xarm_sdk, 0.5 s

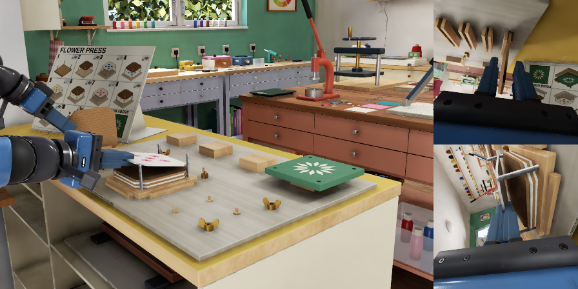R 451 -2 922, 96 17 -22, -23 0 -97, 2. L 440 269 944, 71 0 -71, 0 100 0, 26. Base. Camera 78 -758 1163, 60 76 -25, 78 -63 -2
right.set_servo_cartesian([451.5, -1.7, 921.7, -102.9, 2.1, -80.5])
right.set_gripper_position(17)
left.set_servo_cartesian([440.4, 268.7, 943.7, -179.9, 45.1, 179.9])
left.set_gripper_position(236)
base.move(0.0, 0.0, 0.0)

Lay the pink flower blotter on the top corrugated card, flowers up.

right.set_servo_cartesian([451.6, -1.8, 917.6, -103.0, 2.1, -80.5])
right.set_gripper_position(216)
left.set_servo_cartesian([451.5, 268.1, 933.2, -179.9, 45.2, 179.9])
left.set_gripper_position(1)
base.move(0.0, 0.1, 0.0)
